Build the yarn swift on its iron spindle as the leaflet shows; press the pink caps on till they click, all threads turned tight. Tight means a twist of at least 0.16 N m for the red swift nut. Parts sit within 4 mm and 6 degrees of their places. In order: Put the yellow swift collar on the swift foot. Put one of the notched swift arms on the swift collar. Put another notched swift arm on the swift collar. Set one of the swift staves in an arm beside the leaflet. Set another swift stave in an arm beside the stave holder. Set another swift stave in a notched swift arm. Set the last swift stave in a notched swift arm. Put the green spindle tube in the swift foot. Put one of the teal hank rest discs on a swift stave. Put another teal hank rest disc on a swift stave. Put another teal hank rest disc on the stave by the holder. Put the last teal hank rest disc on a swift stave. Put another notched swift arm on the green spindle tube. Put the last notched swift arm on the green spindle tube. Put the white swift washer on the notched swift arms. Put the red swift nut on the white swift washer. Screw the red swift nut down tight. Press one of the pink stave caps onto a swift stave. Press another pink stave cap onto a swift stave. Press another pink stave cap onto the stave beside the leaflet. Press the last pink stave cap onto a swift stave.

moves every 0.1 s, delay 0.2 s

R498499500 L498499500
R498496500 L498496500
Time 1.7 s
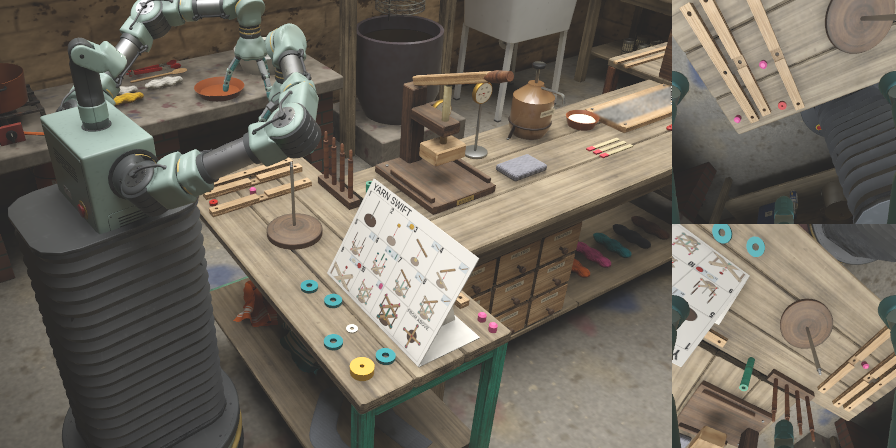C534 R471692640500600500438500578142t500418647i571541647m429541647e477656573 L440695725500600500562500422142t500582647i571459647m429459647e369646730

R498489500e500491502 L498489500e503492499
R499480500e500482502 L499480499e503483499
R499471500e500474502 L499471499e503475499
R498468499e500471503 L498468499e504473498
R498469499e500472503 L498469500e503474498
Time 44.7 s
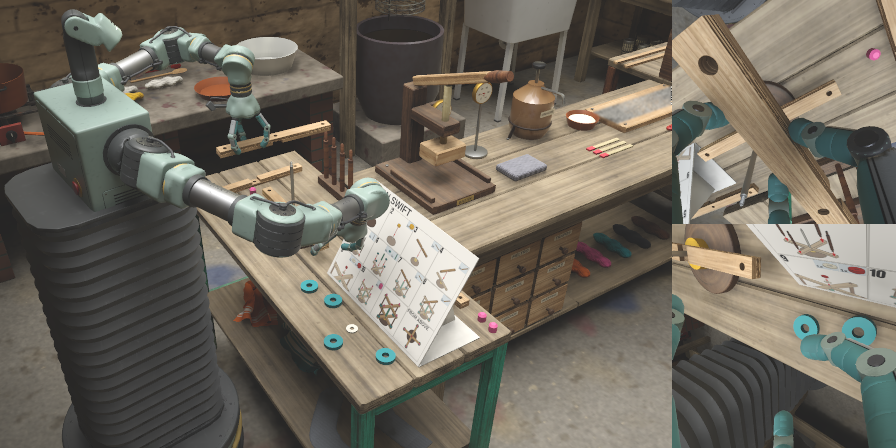C534 R500751609469583547505551414102t500415646i520512647m440534647e470688531 L438724689501600497448503586057t500513645i539471647m461471647e386668735

L518503464499501499500
L511509477
L505512487
L501509495
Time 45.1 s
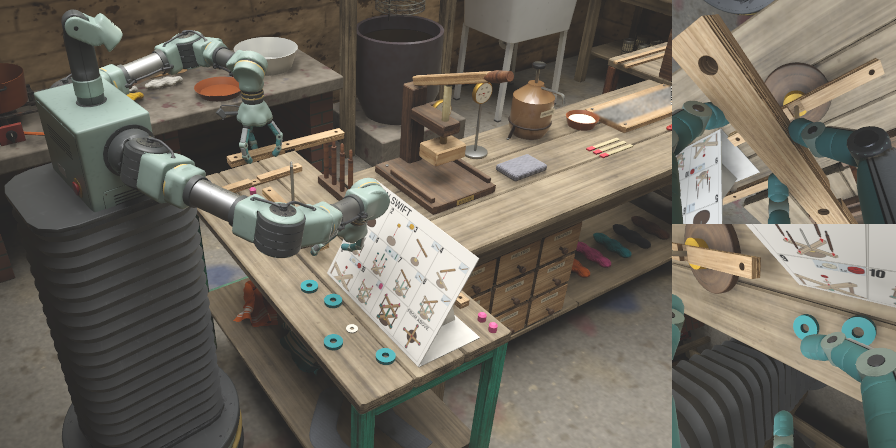C534 R500752609469583547505551414102t500415646i520512647m440534647e470688531 L446723673501600496449504586057t500513645i539471647m461471647e396669725

hold
hold
hold
L498499500500500499500
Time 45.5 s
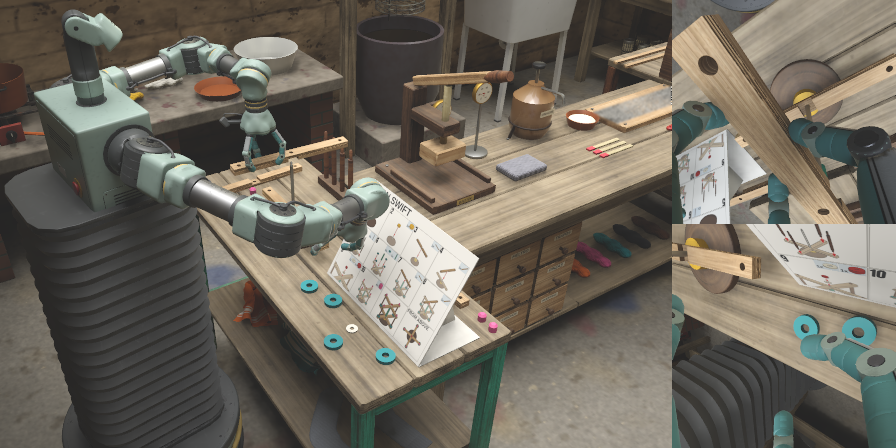C534 R500751609469583547505551414102t500415646i520512647m440534647e470688531 L447727671502600496449505586057t500513645i539471647m461471647e397671724

L498500500499499497500
L498502501498499496500
L498504501497499496500
L498505501497499496500
L498505500498499497500
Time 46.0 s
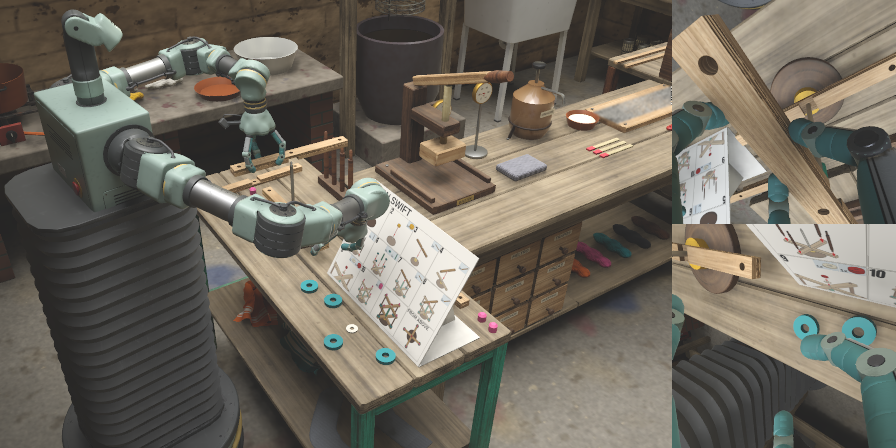C534 R500751609469583547505551414102t500415646i520512647m440534647e470688531 L447727671505600494449507586057t500513645i539471647m461471647e396673726

L498504500
L498505500
L498505500
L498505500
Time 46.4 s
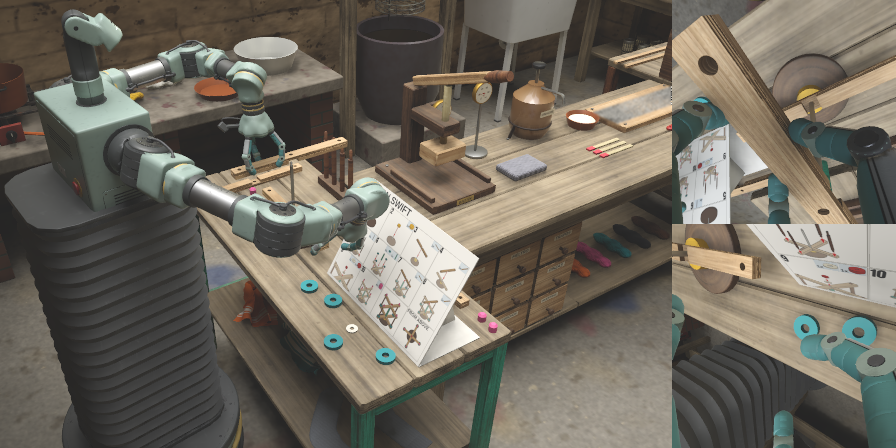C534 R500751609469583547505551414102t500415646i520512647m440534647e470688531 L447729671507599492448511585057t500513645i539471647m461471647e395676727

L498505501
L498505501
L499505500
L499505500500500499500
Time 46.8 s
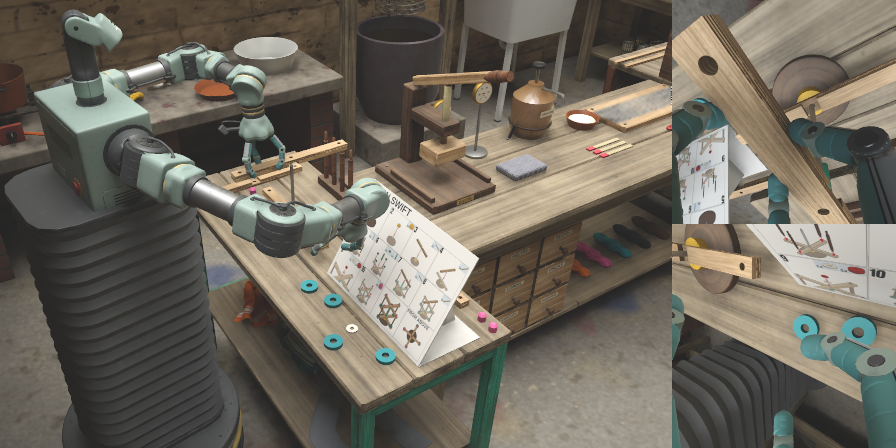C534 R500751609469583547505551414102t500415646i520512647m440534647e470688531 L447732671507599492448511585057t500513645i539471647m461471647e395677727

L499505500
L498503500
L498501500
hold
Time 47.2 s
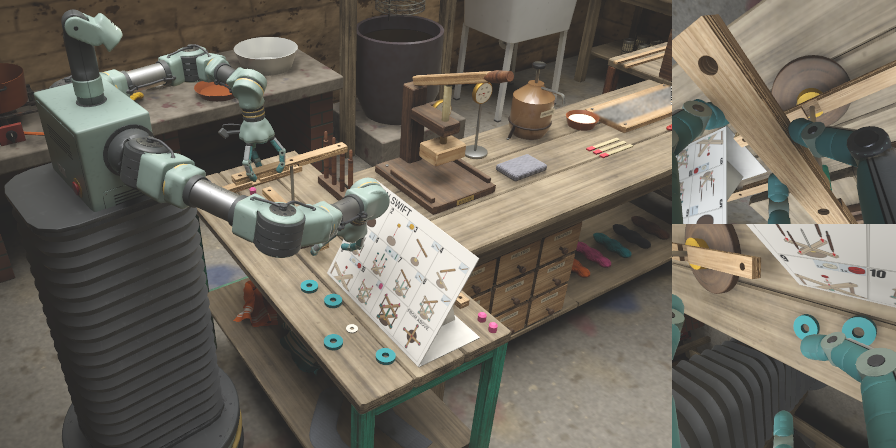C534 R500751609469583547505551414102t500415646i520512647m440534647e470688531 L447734671508599492448511585057t500513645i539471647m461471647e395679728

hold
hold
L498500500500500500500
L498502500
L498506500
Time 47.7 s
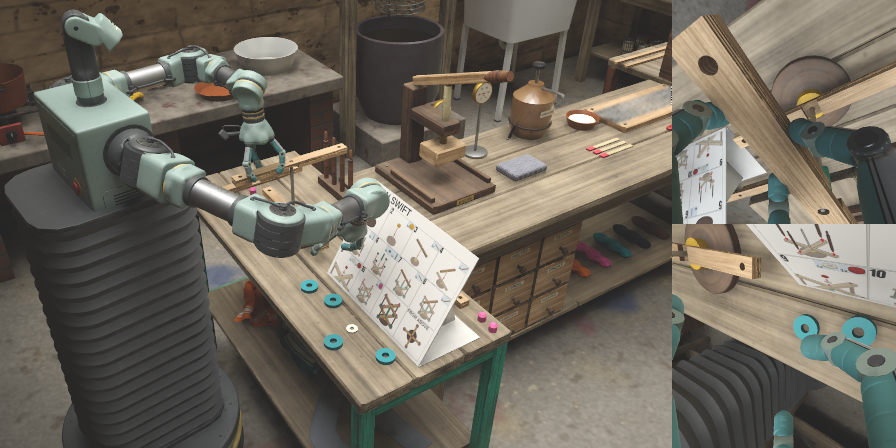C534 R500751609469583547505551414102t500415646i520512647m440534647e470688531 L447735671508599492448511585057t500513645i539471647m461471647e395679728

L498511500500501500500
L498520500
L499529500500500500500
L499541500
